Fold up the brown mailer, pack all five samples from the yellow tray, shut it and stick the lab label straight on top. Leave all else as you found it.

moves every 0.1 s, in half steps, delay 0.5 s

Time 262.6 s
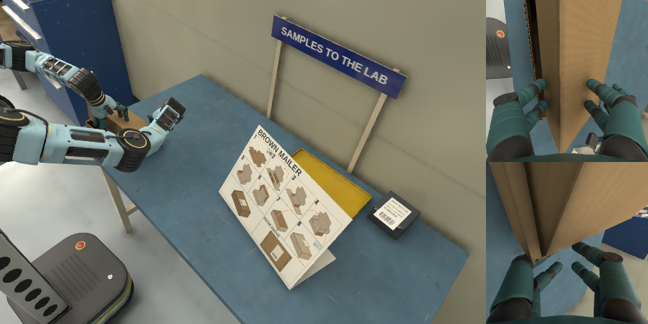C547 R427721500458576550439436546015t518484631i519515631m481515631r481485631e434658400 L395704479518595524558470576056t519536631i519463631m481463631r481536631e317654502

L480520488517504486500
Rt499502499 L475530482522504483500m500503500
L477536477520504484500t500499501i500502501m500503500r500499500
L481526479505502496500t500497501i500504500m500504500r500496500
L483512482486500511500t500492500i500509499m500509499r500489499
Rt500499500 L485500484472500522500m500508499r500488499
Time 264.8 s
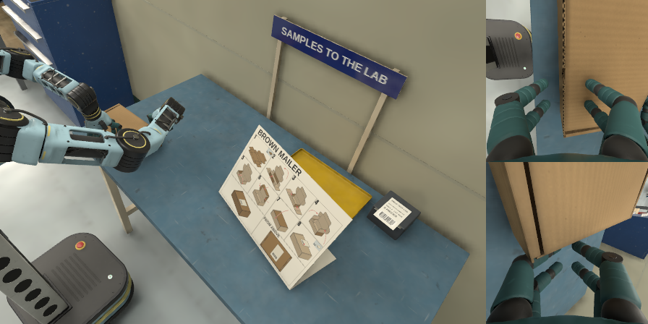C547 R427721500458576550439436547013t518485631i519515631m481515631r481485631e434658400 L387717470511598514562482577053t519534631i519465631m481465631r481538631e314660500

R528464506501494489500 L484422512499488498500t500495500i500505500m500505500r500495500
R526462487502488473500i500503500m500503500r500497500e525468490 L467420529498472494500i500505500m500505500r500495500
R520464471501484463500 L453428540497458492500t500495500i500505500m500505500r500495500
R517464464502480458500 L446432545495454491500t500495500i500505500m500505500r500495500
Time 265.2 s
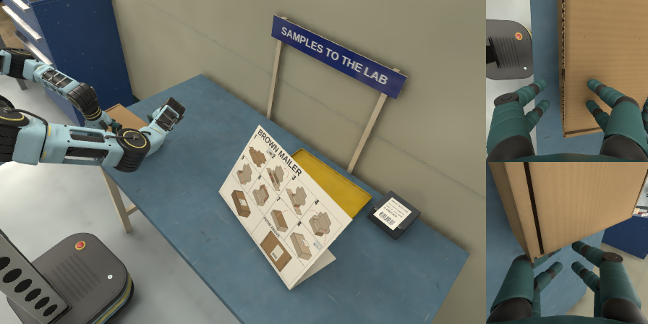C547 R427721500458576550439436547013t518485631i519515631m481515631r481485631e434658400 L387717471511598514562482577057t519538631i519464631m481464631r481538631e314660500

R514464463502480458500 L443432548495452491500t500495500i500505500m500505500r500495500
R514464463501478456500 L443434548495452491500t500495500i500505500m500505500r500495500
R514466463501480456500 L445434549495452491500t500495500i500505500m500505500r500495500
R515464465501480456500 L445434546495452491500t500495500i500505500m500505500r500495500
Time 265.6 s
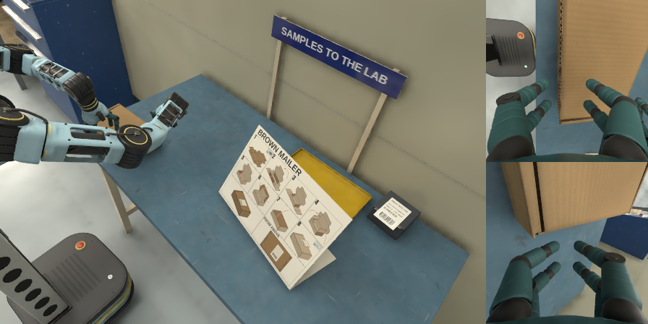C547 R432716500463579549432441544020t518482631i519518631m481518631r481482631e437653399 L384706473512598514554482582049t519534631i519468631m481469631r481533631e310656504

R514462466502480458500 L445432546495452491500t500495500i500505500m500505500r500495500e442464523
R514460469500478459500 L445432546495452491500t500495500i500505500m500505500r500495500e440454525
R513458472500478459500 L446432548495452491500t500495500i500505500m500505500r500495500e439454520
R510456474499480457500 L446434548495452491500t500494500i500505500m500505500r500495500e440454515
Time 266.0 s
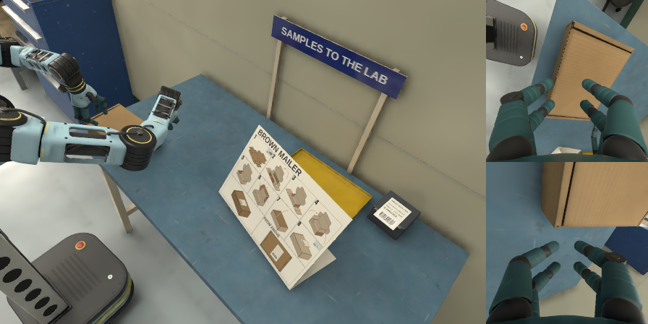C547 R435710494478586546415461534021t518482631i519518631m481518631r481482631e442648392 L375694481514598514529482594037t519528631i519474631m481474631r481528631e299654508

R507452477502480458500 L445434549495452491500t500494500i500505500m500505500r500495500e436446513
R504452479502480458500 L445434546495452491500t500494500i500505500m500505500r500495500e438448509
R502450483502480458500 L445432546495452491500t500494500i500505500m500505500r500495500
R501450489501480456500 L445432546495452491500t500494500i500505500m500505500r500495500
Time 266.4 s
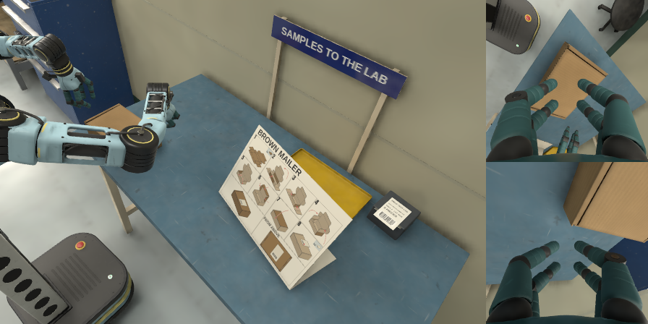C547 R438704488495589545404484522021t518482631i519518631m481518631r481482631e445643387 L366683489516598515501484599025t519521631i519480631m481480631r481522631e289647512

R500450490501480456500 L445432546495452491500t500494500i500505500m500505500r500495500
R499448493501480456500 L445432546495452491500t500494500i500505500m500505500r500495500
R498448494502480458500 L445434546495452491500t500495500i500505500m500505500r500495500
R496448495502480458500 L446434545495452491500i500505500m500505500r500495500
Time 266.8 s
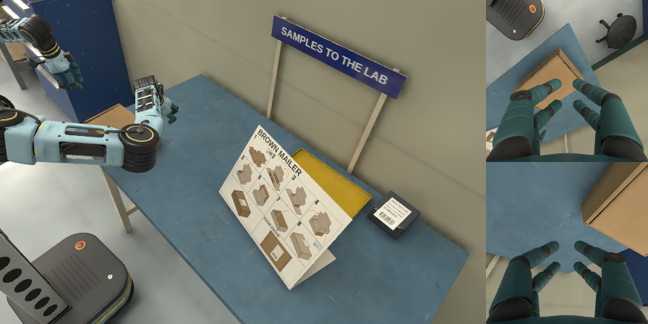C547 R440696485512588547401508511021t518482631i519518631m481518631r481482631e447638384 L357672498517597517473488595012t519514631i519485631m481486631r481516631e278639514

R496448498502480458500 L446434545495454491500m500504500r500495500
R496450498502480458500 L448434544497454492500t500497499i500504499m500502499r500497499
R496450498502480458500 L461452534498466494500t500495498i500507497m500505498r500495498
R496448498504480456500 L478472517i500506497
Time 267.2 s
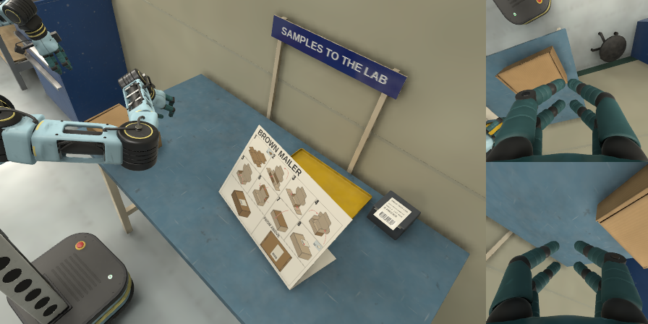C547 R441687483529582550406534499021t518482631i519518631m481518631r481482631e448635383 L348660506518597519446493584000t519507631i519491631m481491631r481511631e268633512

R496448495502480455500 Lm500505498
R498450497502480455500e503476500
R498450497502480458500e502480499 Lr500495498
R498450497502480458500e502480496
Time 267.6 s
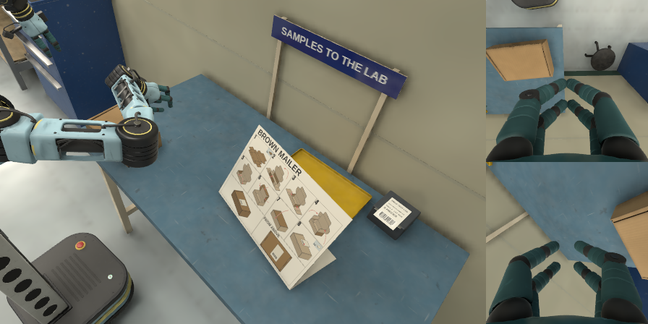C547 R440678483542573555418556489021t518482631i519518631m481518631r481482631e448632383 L339649514517596521425499567000t519506632i519493632m481494631r481508631e260629510

R496448495502480458500 Lt500496498
R496448495502480458500
R499448496504480456500
R499450496502480458500 Lt500497498
